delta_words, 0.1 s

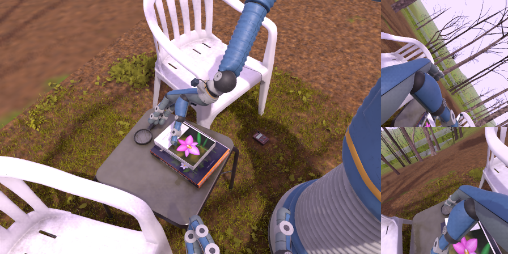R -112 889 703, -49 67 -56, -53 28 80, 154, tips 26 -18 196, 37 160 201, 7 168 200, -22 168 194. L 99 576 209, -12 -6 99, 99 3 12, 154, tips 26 17 196, 37 -167 199, 7 -168 200, -22 -169 194. Camera 1483, 0 78 62, 100 0 0

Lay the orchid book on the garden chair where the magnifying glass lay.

R right 9 down 26 near 6 tipaway 0t500501500i500507497m500500500r500500500 L right 0 tipaway 0
